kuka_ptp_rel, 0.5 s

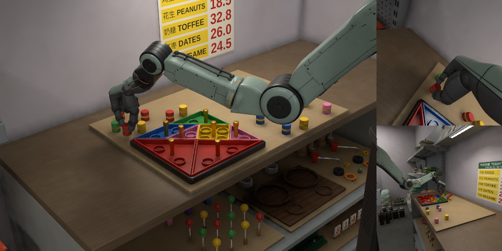R joints -66 35 73 -13 -70 20, 403 659 62, 3 3 -100, 70 72 5, 10, tips 20 34 149, 21 74 150, 8 53 82, -13 49 73. Torso joints 676. Base. Camera -898 451 726, 89 2 -46, 0 -100 -4

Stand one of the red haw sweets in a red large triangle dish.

PTP_REL {A1 -7.19, A2 -10.11, A3 22.07, A4 -11.66, A5 -17.88, A6 14.91}
GRIP(0.0)
SET_middle({middle_x 0.1, middle_y 0.1, middle_z -1.4})
